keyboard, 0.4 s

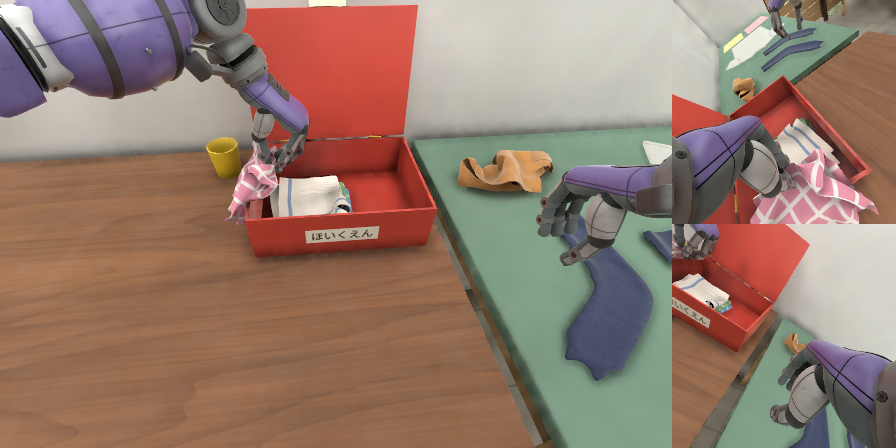R 278 297 259, 0 100 0, -2 0 100, 30, tips 15 24 124, 21 69 125, 4 69 125, -12 70 121. L -97 307 439, -24 97 -2, -97 -24 -9, 2, tips 14 -32 125, 20 -49 125, 4 -49 126, -13 -47 121. Base. Head 9 46. Camera 430, 0 72 70, 100 0 0

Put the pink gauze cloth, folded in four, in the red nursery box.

L> d21 f4 w2 j2 x2
